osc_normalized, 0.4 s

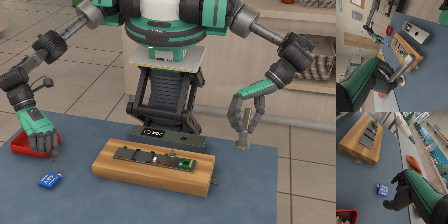R 662 -172 86, 17 -3 -99, 37 93 4, 36, tips 15 11 125, 15 82 125, 6 43 74, -10 40 66, -22 39 60. L 540 363 194, 49 0 -87, -2 100 0, 15, tips 15 -32 124, 21 -61 125, 5 -62 126, -12 -52 120, -28 -57 109. Base. Camera 1385 382 752, -82 -22 -53, -27 96 1

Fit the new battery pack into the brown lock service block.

[0.083, 0.077, -0.141, -0.077, -0.120, 0.310, 0.25, 0.000, 0.000, 0.000, 0.000, 0.000, 0.000, 0.000, 0.000, 0.000, 0.000, 0.000, 0.000, 0.000, 0.000, 0.000, 0.000, 0.000, 0.000, 0.000, 0.000, 0.000, 1.00, 0.007, 0.000, 0.000, 0.000, 0.000, 0.000, 0.000, 0.000, 0.000, 0.000, 0.000, 0.000, 0.000, 0.000, 0.000, 0.000, 0.000, 0.000]
